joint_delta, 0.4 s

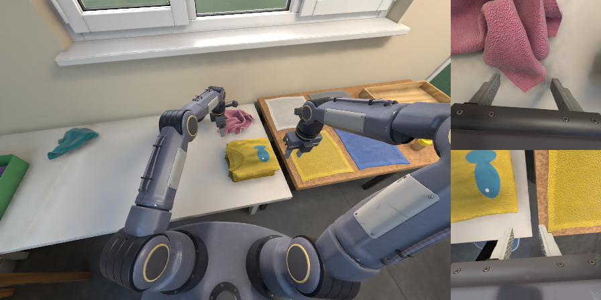R joints 3 20 4 108 -26 56 4, 425 -240 170, -1 0 -100, 22 -98 0, 39. L joints -11 81 -5 32 -11 69 -62, 677 59 24, 1 -8 -100, -97 -24 1, 81. Torso joints 525. Base. Head 3 55. Camera 46 3 728, 57 3 -82, 5 -100 0

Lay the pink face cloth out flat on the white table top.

L503512500492500496499500 B500500500
